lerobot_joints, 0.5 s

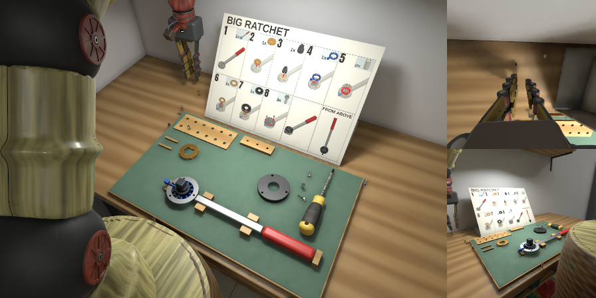R joints -23 45 20 60 0 55 21, 715 285 66, -2 -1 -100, 3 -100 1, 17. Torso joints 265. Camera 18 -244 654, 56 35 -75, 47 -88 -6
{"j1.pos": -22.7, "j2.pos": 45.4, "j3.pos": 20.4, "j4.pos": 59.9, "j5.pos": -0.4, "j6.pos": 55.0, "j7.pos": 21.0, "grip.pos": 13, "t1.pos": 264.5}

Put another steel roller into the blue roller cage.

{"j1.pos": -22.7, "j2.pos": 51.4, "j3.pos": 18.0, "j4.pos": 53.8, "j5.pos": 0.0, "j6.pos": 56.6, "j7.pos": 28.0, "grip.pos": 13, "t1.pos": 264.6}
